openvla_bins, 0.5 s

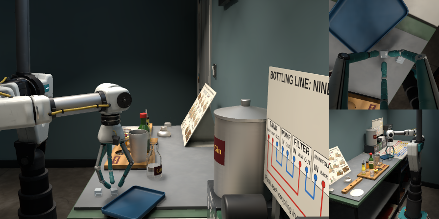R -168 243 1001, 1 98 19, -99 -2 17, 27, tips 0 -21 198, 16 9 198, -17 10 198. Base. Camera 481, -2 -98 -19

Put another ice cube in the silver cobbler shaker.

129 143 131 128 112 123 49 128 126 129 132 130 129 125 130 129 128 128 128
